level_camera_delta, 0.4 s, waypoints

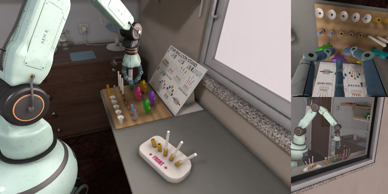R -56 453 822, 1 100 1, 6 -1 100, 24, tips 0 -20 147, 18 10 146, -18 10 146. Base. Camera 652, 2 56 83, 100 -3 0

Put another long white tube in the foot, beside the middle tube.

R435522637500511501501i501500500m499500500
